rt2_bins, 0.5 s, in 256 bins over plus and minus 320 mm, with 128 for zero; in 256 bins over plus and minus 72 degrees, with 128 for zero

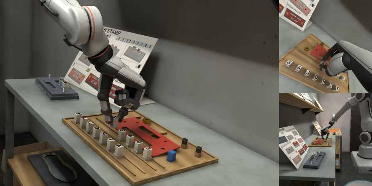R 491 -323 66, 1 -1 -100, 100 1 1, 0, tips 30 48 176, 29 82 177, 7 58 91, -14 54 83, -30 53 77. Base. Camera 15 -1037 388, 58 76 -27, 81 -58 12

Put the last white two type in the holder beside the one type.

0 131 178 143 128 128 126 255 128 128 128 128 128 128 128 128 128 128 128 128 128 128 128 128 128 128
